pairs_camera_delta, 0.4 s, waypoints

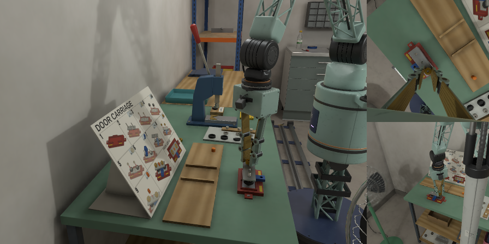R 222 116 968, 0 93 37, -56 -30 77, 24. Base. Camera 1338, -1 -93 -36

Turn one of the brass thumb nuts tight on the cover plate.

position x=+0 y=+0 z=+0 rotation rx=+0.0 ry=+35.2 rz=+13.7 grip=-9 | base forward=+0 left=+0 turn_left=+0.0
